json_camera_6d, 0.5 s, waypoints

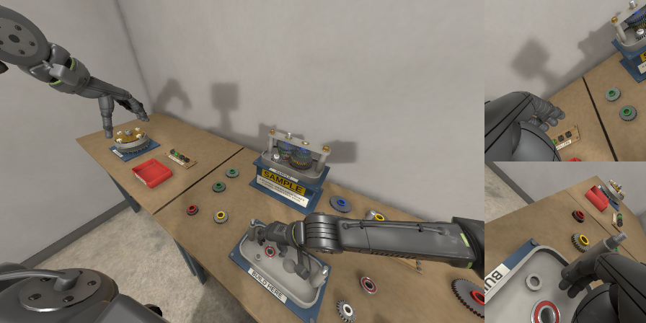R 89 264 494, 0 79 62, -80 -37 47, 52, tips 13 7 105, 20 71 105, 5 72 106, -9 34 55, -18 34 49. L -282 -89 400, 0 79 61, -39 57 -73, 81, tips 13 10 103, 18 -89 104, 3 -90 105, -11 -90 102, -24 -88 86. Base. Camera 571, 0 -79 -62
{"right": {"position": [0.089, 0.264, 0.494], "rotation": [-0.604, 0.491, -0.627, -0.797, -0.374, 0.475], "gripper": 0.052, "thumb": [0.013, 0.007, 0.105], "index": [0.020, 0.071, 0.105], "middle": [0.005, 0.072, 0.106], "ring": [-0.009, 0.034, 0.055], "little": [-0.018, 0.034, 0.049]}, "left": {"position": [-0.282, -0.089, 0.400], "rotation": [0.922, 0.238, -0.306, -0.388, 0.567, -0.727], "gripper": 0.081, "thumb": [0.013, 0.010, 0.103], "index": [0.018, -0.089, 0.104], "middle": [0.003, -0.090, 0.105], "ring": [-0.011, -0.090, 0.102], "little": [-0.024, -0.088, 0.086]}, "base": [0.000, 0.000, 0.000]}

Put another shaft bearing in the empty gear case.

{"right": {"position": [0.269, 0.286, 0.446], "rotation": [-0.308, 0.587, -0.749, -0.951, -0.191, 0.242], "gripper": 0.054, "thumb": [0.012, 0.006, 0.105], "index": [0.020, 0.073, 0.105], "middle": [0.006, 0.073, 0.105], "ring": [-0.009, 0.034, 0.055], "little": [-0.018, 0.033, 0.050]}, "left": {"position": [-0.281, -0.089, 0.399], "rotation": [0.922, 0.238, -0.306, -0.388, 0.567, -0.727], "gripper": 0.081, "thumb": [0.013, 0.010, 0.103], "index": [0.018, -0.089, 0.104], "middle": [0.003, -0.090, 0.105], "ring": [-0.011, -0.090, 0.102], "little": [-0.024, -0.088, 0.086]}, "base": [0.000, 0.000, 0.000]}
